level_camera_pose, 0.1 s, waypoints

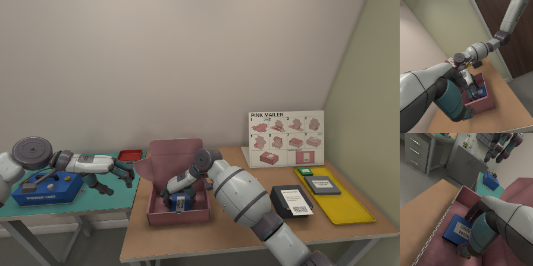R -85 659 488, 0 100 1, -100 0 -4, 75, tips 21 10 153, 30 105 155, 6 104 155. L -279 486 425, 34 94 10, -90 35 -25, 50, tips 21 -23 153, 30 -93 154, 6 -93 155. Base. Head 9 32. Camera 687, 0 53 85, 100 0 0
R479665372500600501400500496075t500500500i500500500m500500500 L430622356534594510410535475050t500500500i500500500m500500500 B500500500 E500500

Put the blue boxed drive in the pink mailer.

R479665372500600500400500498074i500501500m500501500 B500499500 E498500
